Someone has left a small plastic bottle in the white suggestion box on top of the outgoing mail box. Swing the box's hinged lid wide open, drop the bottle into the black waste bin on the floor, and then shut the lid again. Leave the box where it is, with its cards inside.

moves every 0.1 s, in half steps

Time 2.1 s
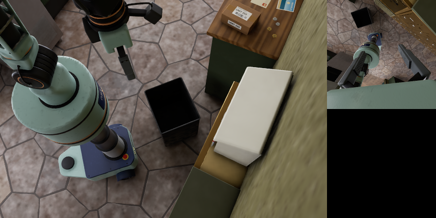C568 R470623323500600500530500405080e388592360

hold
R523516500501504496500
R561544498501510488500
R597570497503516482500
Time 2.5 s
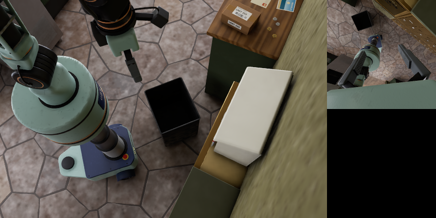C568 R476627323504600500526499404080e390592360

R615582496504520478500
R617582497505520476500
R615582496504520475500
R608582499502522471500
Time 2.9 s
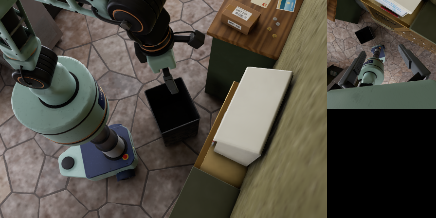C568 R493640322516599502516499401080e399594359

R603584499501524466500
R587580500499526462500
R569574501496524459500
R554566501494524458500
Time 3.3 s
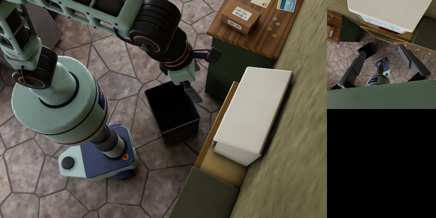C568 R511656322538592496499496400080e401595359

R546562502494524458500
R536556502494524458500
R529554502491524458500
R523550502491524458500
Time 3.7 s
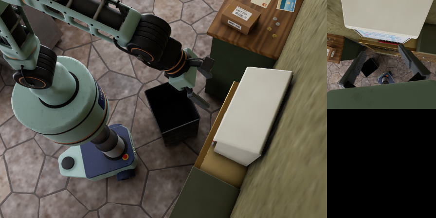C568 R518666322558580485484494402080e397594361

R520548503490524457500
R515542504492520464500
R509530504493514472500
R506522502496510479500
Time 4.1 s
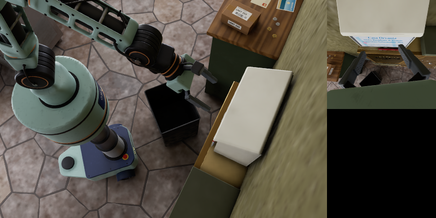C568 R520673323570567475472494404080e396593364

R504518501496508482500
R504518501498508483500
R506520502498510483500
R506520502496512482500
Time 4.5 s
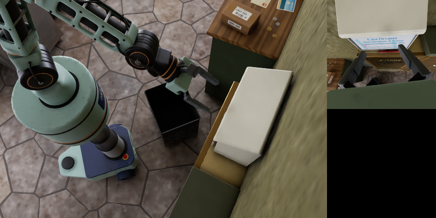C568 R521677323576558470466496406080e399594369

R508522503494512478500
R508522503492512477500
R507526500493514472500
R506528499493516472500
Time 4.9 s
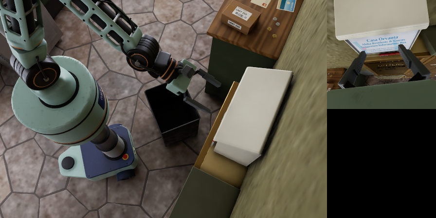C568 R523681324581545462458498409080e406598384

R503524500495514476500
R502516501495510484500
hold
hold
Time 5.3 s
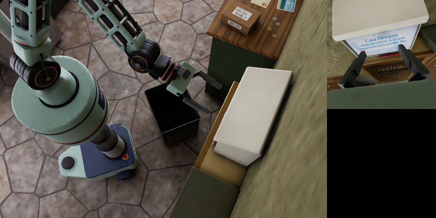C568 R523684324582536456453500412080e413604394

hold
hold
R523500490496500492500
R546500479492500484500
R563502469488500479500
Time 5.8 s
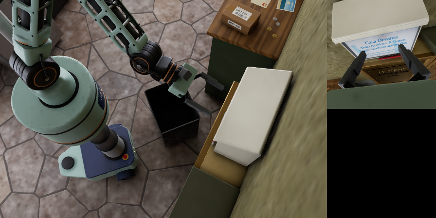C568 R524684323583534455453500412080e418606396

R563502472488498479500
R544496478
R522488487
R508478496500500497500
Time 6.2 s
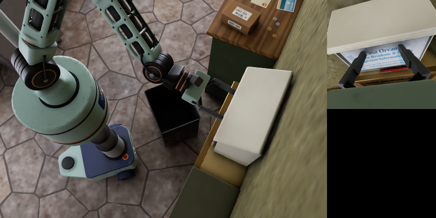C568 R535684318586522454453500412080e428613396

R496472502
R488460506
R483450510498500499500
R482432507500500497500
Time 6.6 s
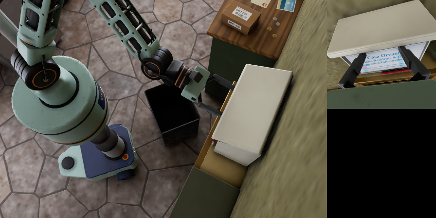C568 R534678319586522454453500412080e423610396

R489416504498500496500
R502402497498500496500
R514394491498500496500
R529392484502500504500
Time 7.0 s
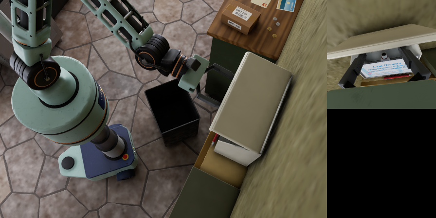C568 R533662319587519454453500412080e414604393

R541396478506500512500
R552406471510502517500
R560420467510502520500
R561440465510504517500
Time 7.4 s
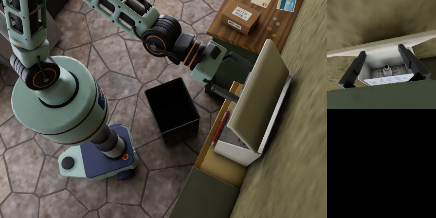C568 R540647315585527454453500412080e411600385

R556458469508502516500
R541474478507502510500
R525490486506500509500
R498528496510500517500
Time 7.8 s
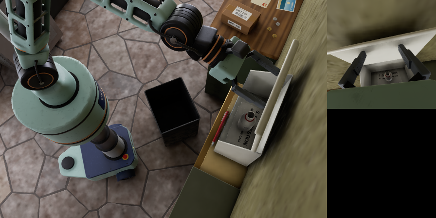C568 R549640310581537455451500413080e416601377

R476564505516498529500
R460588510521498538500
R456592512522498541480
R463586512523498542500
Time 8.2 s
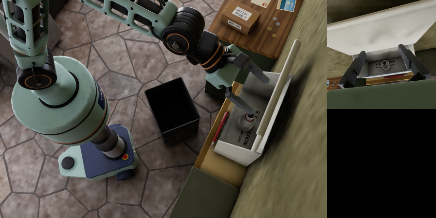C568 R545652311572557461452500412080e416600371

R475578514523498542500
R486568512523498542500
R492560511523498542500
R493550512521500538500
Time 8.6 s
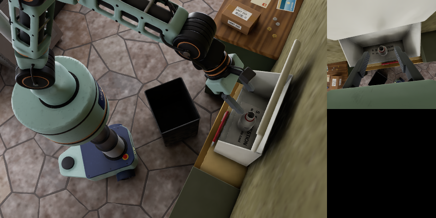C568 R541664313557576469453500412060e422603367

R494542511519500534500
R496530509514500525500
R496520505510500517500
hold
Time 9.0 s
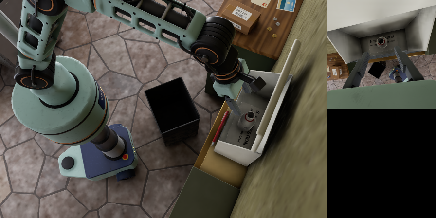C568 R541672315540589479453500412060e430608364

R497502500502500504500
hold
hold
hold
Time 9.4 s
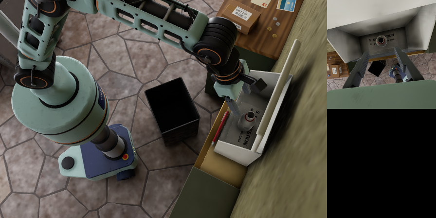C568 R540672315539590480453500412060e431609364

R519532492500500500495
R536564482500500503500
R548588476
R545586476
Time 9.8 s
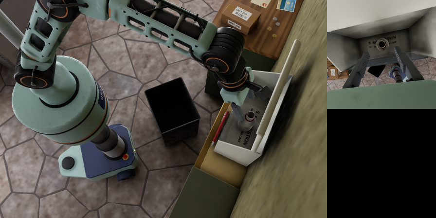C568 R546681313537591480453500412060e437613362

R530570480
R516550485501500498500
R514532495
R512516501
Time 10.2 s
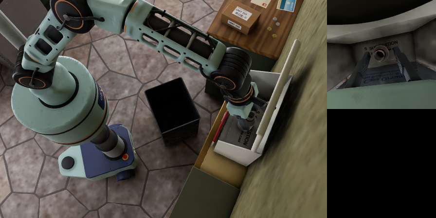C568 R550691309537591480453500412055e443619360

hold
R498498503500498500463
hold
R500498497500500500500
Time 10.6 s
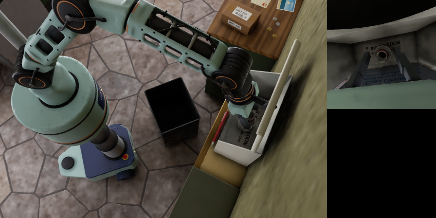C568 R550692311537591481454500411052e444619360

R501500496
hold
R497498498500500500494
R498494499
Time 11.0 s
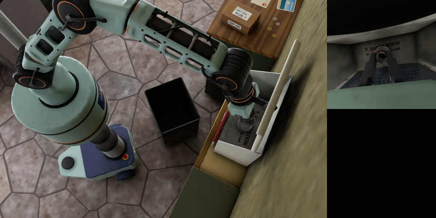C568 R550692310537591480453500412022e444619360

R499474502
R495448504
R489420504
R485404506
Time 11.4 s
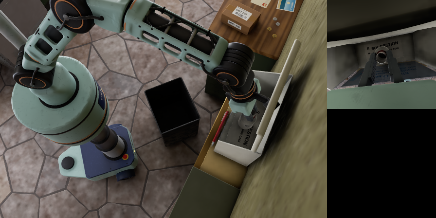C568 R550685310537591480453500411022e442618360

R484396508
R483392510
R481392508
R482396507
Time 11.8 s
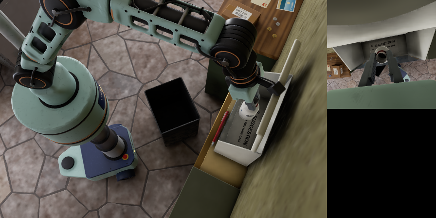C568 R547667312537591481453500411022e438614360

R488430503
R494464501
hold
R500498500
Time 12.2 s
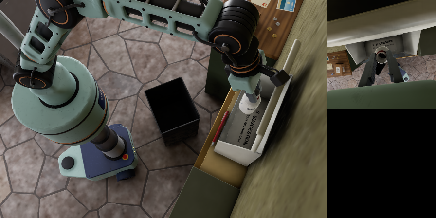C568 R546658312537591480453500412022e437613359

hold
R499498502
hold
R499498502
R499498502
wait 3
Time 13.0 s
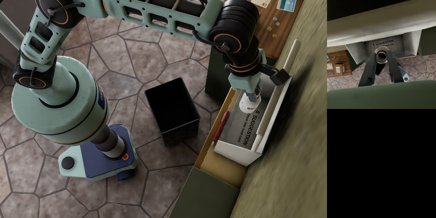C568 R546658313537591480454500411022e437613359

R463502532
R428508563
R400520590
R395534594500498500500
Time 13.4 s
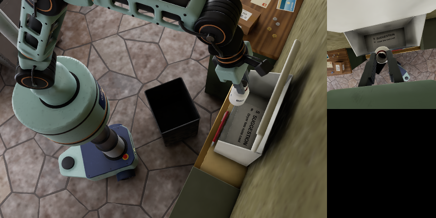C568 R537659321538591480453500411022e426605365

R411560586500494500500
R430584577500492503500
R446602572499490502500
R456612569500490500500
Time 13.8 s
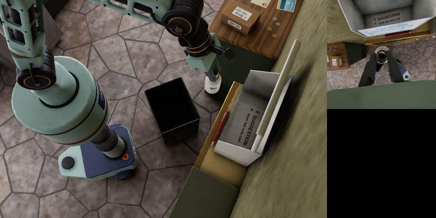C568 R525670334538591481456500410022e411598370

R466620562500488500500
R470622557502488501500
R471622558502488501500
R470622560500488500500
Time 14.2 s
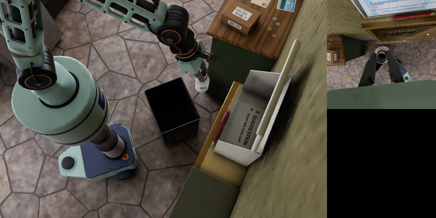C568 R518694346539591485464500407022e411598372

R471624558500488500500
R470624557500488500500
R471622556500488500500
R470622557500486500500
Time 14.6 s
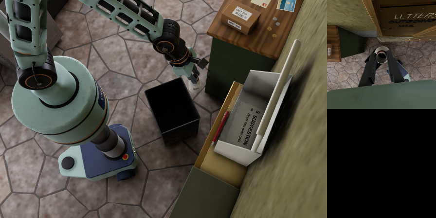C568 R513716356541590487470500404022e417601376

R470622557500486500500
R470624557502488501500
R471622558502488501500
R471622558500488500500
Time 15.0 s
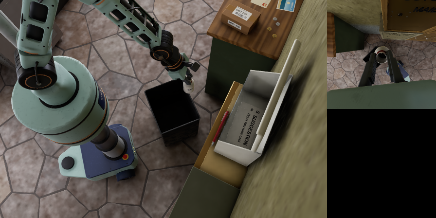C568 R509735365541591490477500403022e427608380

R471622558500488500500
R470624557500488500500
R470624557500488500500
R470622557500488500500
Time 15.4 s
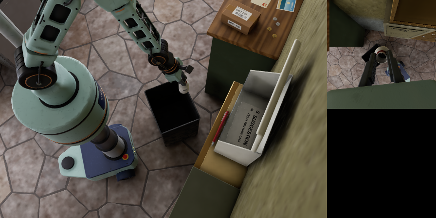C568 R504760377542591493485500401022e440619386

R470622557500486500500
R471622558500486500500e569592531
R473624557500486500500e566600535
R474624555502486501500e560606537
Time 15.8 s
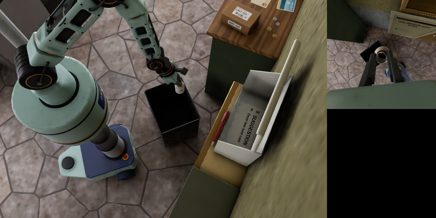C568 R499781387542591496493499400022e452635392

R472624554502486501500e552612544
R471624556502484501500e545616544
R472626554500484500500e539620544
R474626551500482500500
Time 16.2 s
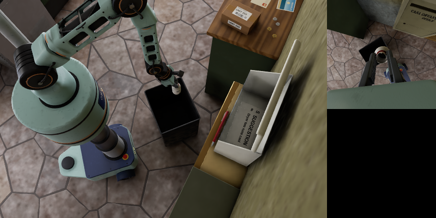C568 R494804396542591501502500400022e461655400

R476626552500482500500
R476626549499482502500
R476628549499480502500
R476628549500480503500
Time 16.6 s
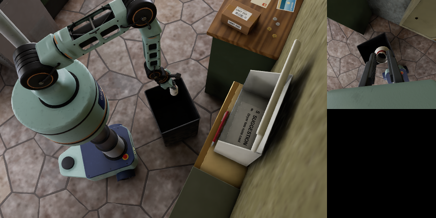C568 R490826405541591505513499401022e464677407

R477628548500478503500
R480628547500478503500
R478630546499478502500
R479630544499478502500
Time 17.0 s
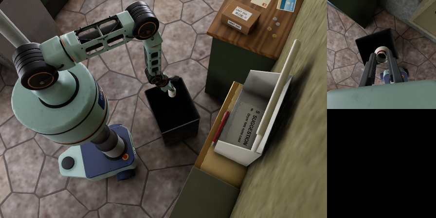C568 R487849414538592510526499403022e463700412

R479630544500476503500
R480628543500476503500
R480630543500476503500
R480630543499476502500
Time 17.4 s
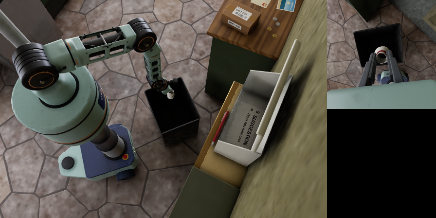C568 R484873422535592515540500408022e458723413

R480630543499476502500
R482622541500476503500
R487584528500484503500
hold
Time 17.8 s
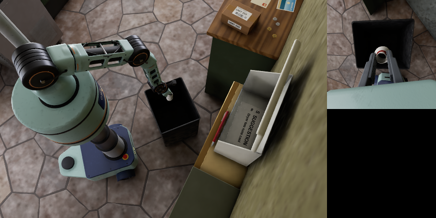C568 R481894429531593519552500414022e448745410

hold
hold
R498498499
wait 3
R500500497
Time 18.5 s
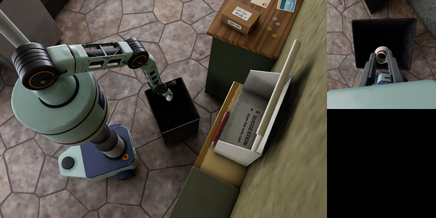C568 R480895429531593519552500415022e447746409

hold
hold
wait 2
R500506500e499508504
R500520500e499522504
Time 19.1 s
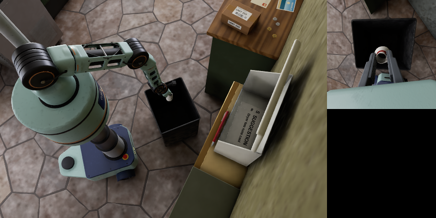C568 R480896429531593519552500415022e447746409

R499538502e499540502
R499554502e497556498
R500562500e494564495
R500558500e495560496
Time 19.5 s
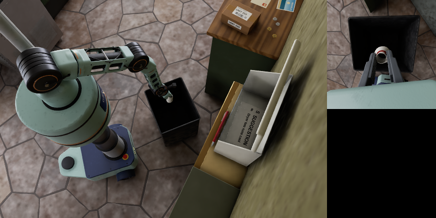C568 R480904429531593519552500415022e446755409

R500550500e498552499
R498546499e502546501
R498548499e502548501
R500548500e502550501
